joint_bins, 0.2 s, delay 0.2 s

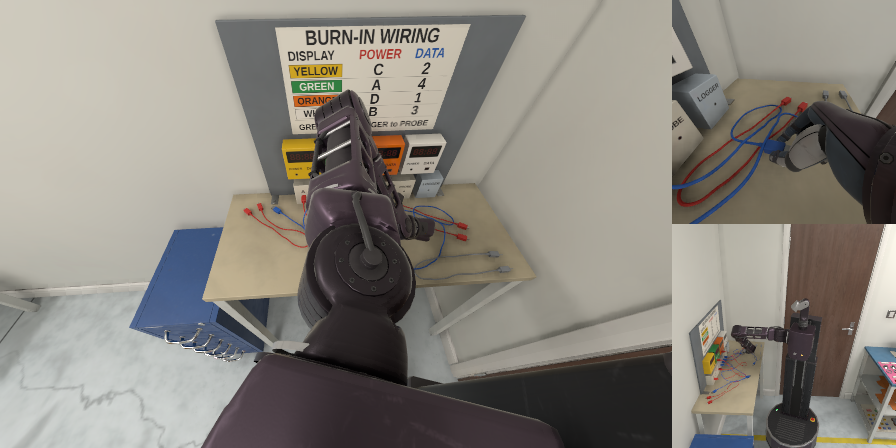R joints 103 75 137 117 20 -50 -77, -93 -553 51, 5 -64 -77, -100 -8 0, 4, tips 13 26 105, 14 50 106, 5 37 54, -8 33 49, -18 33 44. Torso joints 693. Base. Head -78 52. Camera 65 -77 607, 13 -60 -79, -98 -21 0

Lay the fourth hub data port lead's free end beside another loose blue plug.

126 114 129 125 161 160 125 0 129 129 128 128 127 129 128 128 128 127 129 128 128 128 128 128 128 128 128 128 128
